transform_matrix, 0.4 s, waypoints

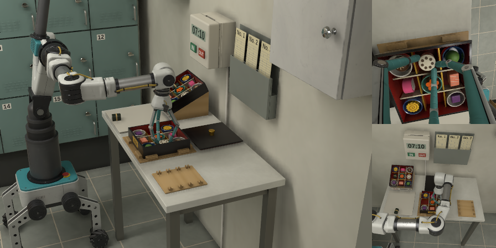R 403 -628 44, -10 -4 -99, -78 63 5, 29, tips 0 -44 199, 8 4 200, -8 4 199. Base. Camera -275 -2469 1047, 36 83 -43, 92 -40 0
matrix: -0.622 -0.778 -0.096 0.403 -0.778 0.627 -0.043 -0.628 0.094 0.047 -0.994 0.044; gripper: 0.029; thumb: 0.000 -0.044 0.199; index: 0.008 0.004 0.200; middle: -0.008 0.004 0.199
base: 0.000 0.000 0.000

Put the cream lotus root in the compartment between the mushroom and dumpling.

matrix: -0.622 -0.778 -0.094 0.404 -0.778 0.627 -0.043 -0.628 0.092 0.046 -0.995 0.037; gripper: 0.014; thumb: 0.000 -0.035 0.199; index: 0.004 -0.003 0.197; middle: -0.005 -0.002 0.197
